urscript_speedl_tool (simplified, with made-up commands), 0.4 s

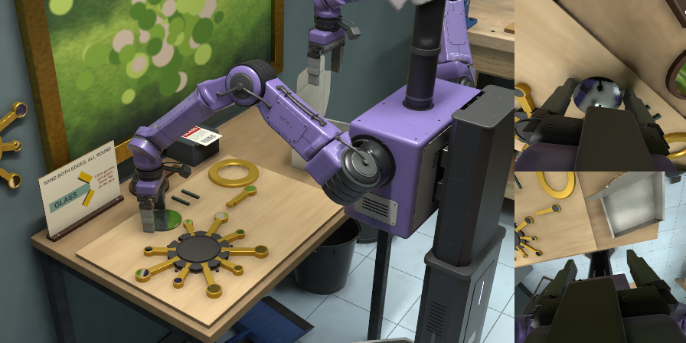R 171 701 1648, 0 100 0, 62 0 78, 94. L -270 1011 1456, 0 100 0, 14 0 99, 93. Base. Camera 1035, 0 52 86, 100 1 0

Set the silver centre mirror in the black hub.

right: speedl(in_tool([0.000, 0.000, 0.000, 0.00, 0.00, 0.00]), a=5)
right: rq_move(0)
left: speedl(in_tool([-0.021, -0.014, -0.076, 0.00, 0.00, 0.16]), a=5)
left: rq_move(16)
set_base([0.000, 0.000, 0.000])
